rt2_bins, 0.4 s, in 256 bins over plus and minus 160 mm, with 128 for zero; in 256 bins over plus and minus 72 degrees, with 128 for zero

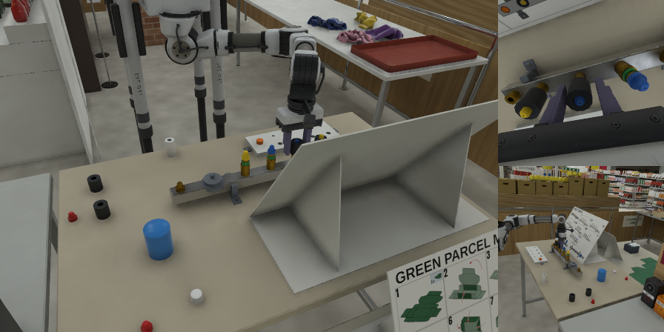R 728 172 948, 0 0 -100, -5 -100 0, 43. Base. Camera 1413 -265 1482, -73 32 -60, 39 92 2

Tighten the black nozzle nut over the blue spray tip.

0 128 128 128 128 128 211 154 128 128 128
